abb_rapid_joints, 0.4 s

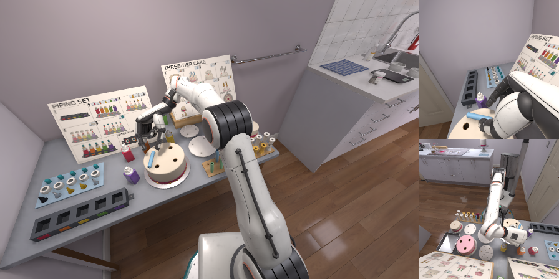R joints -22 42 66 12 116 -98, 492 386 949, -69 1 -73, 1 100 0, 19, tips 21 38 177, 22 94 178, 9 62 106, -14 57 94, -30 56 85. Torso joints 392. Base. Camera 23 154 1459, 70 -3 -72, -5 -100 0
MoveAbsJ [-21.8,42.2,66.1,11.5,116.2,-97.9], vmax, fine, tool0;
g_MoveTo 18.7;
Set_thumb [21.4,38.5,177.2];
Set_index [21.6,94.4,178.3];
Set_middle [9.2,62.5,105.7];
Set_ring [-13.8,57.2,93.9];
Set_little [-30.2,55.5,84.6];
Set_torso [391.5];
Set_base [0.0,0.0,0.0];

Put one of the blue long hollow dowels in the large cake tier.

MoveAbsJ [-21.9,44.7,65.8,11.5,116.2,-99.0], vmax, fine, tool0;
g_MoveTo 19.0;
Set_thumb [21.4,38.0,177.2];
Set_index [21.4,95.0,178.4];
Set_middle [9.1,62.3,105.6];
Set_little [-29.4,55.2,84.0];
Set_base [-0.1,0.0,0.0];
